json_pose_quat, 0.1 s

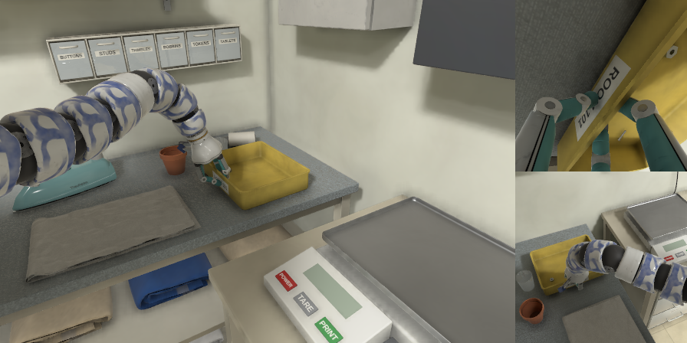R 871 -466 854, 16 -30 -94, 44 -83 34, 0, tips 0 -12 145, 6 2 145, -4 2 146. Camera -9 -560 1321, 89 -1 -45, -3 -100 -4
{"arm": {"position": [0.871, -0.466, 0.854], "rotation": [0.169, 0.956, 0.238, 0.042], "gripper": 0.000, "thumb": [0.000, -0.012, 0.145], "index": [0.006, 0.002, 0.145], "middle": [-0.004, 0.002, 0.146]}}

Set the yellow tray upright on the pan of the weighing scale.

{"arm": {"position": [0.870, -0.466, 0.860], "rotation": [0.171, 0.955, 0.238, 0.043], "gripper": 0.023, "thumb": [0.000, 0.009, 0.133], "index": [-0.020, -0.012, 0.123], "middle": [0.023, -0.013, 0.122]}}
